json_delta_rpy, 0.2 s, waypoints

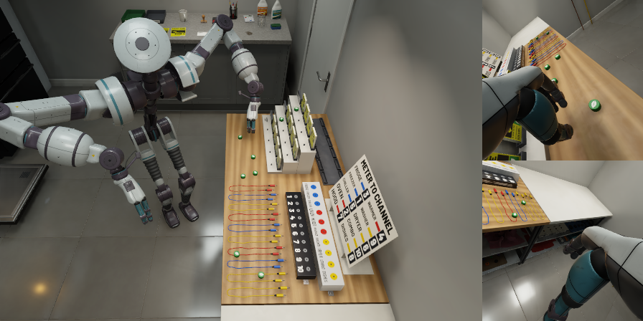R 579 -309 1097, 0 0 -100, 100 0 0, 119, tips 21 -14 152, 30 130 154, 6 130 155. L 265 517 925, 3 -2 -100, -79 61 -4, 37, tips 22 -29 153, 30 -87 155, 5 -87 155. Base. Camera 1422 -394 2194, -55 40 -73, 58 82 1

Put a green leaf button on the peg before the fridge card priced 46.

{"right": {"position": {"x": -0.5, "y": 1.4, "z": 0.5}}, "left": {"position": {"x": -0.3, "y": 1.1, "z": -0.5}, "rotation": {"roll": -0.1, "pitch": 0.0, "yaw": 0.0}, "thumb": {"thumb_x": -0.3, "thumb_y": -0.5, "thumb_z": 0.0}, "index": {"index_x": 0.0, "index_y": -0.1, "index_z": 0.0}, "middle": {"middle_x": 0.0, "middle_y": 0.6, "middle_z": 0.0}}, "base": {"forward": 12.7, "left": -20.4, "turn_left": 0.8}}
